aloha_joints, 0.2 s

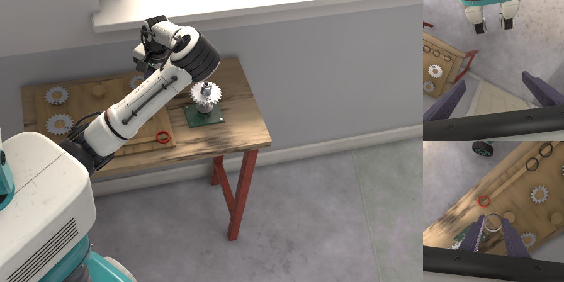R joints 32 139 -67 112 -56 58 -122, 163 -594 179, 0 1 -100, 100 7 0, 41. L joints 141 3 -106 79 -38 91 -111, 371 -37 394, 0 0 -100, 0 100 0, 128. Torso joints 331. Camera -546 211 1403, 32 -51 -80, -79 -61 7
[2.457, 0.053, -1.850, 1.379, -0.667, 1.585, -1.940, 1.00, 0.564, 2.420, -1.176, 1.956, -0.975, 1.018, -2.130, 0.32, 0.331]

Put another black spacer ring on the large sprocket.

[2.458, 0.052, -1.850, 1.379, -0.667, 1.585, -1.940, 1.00, 0.610, 2.384, -1.237, 1.790, -0.960, 1.086, -2.283, 0.23, 0.331]
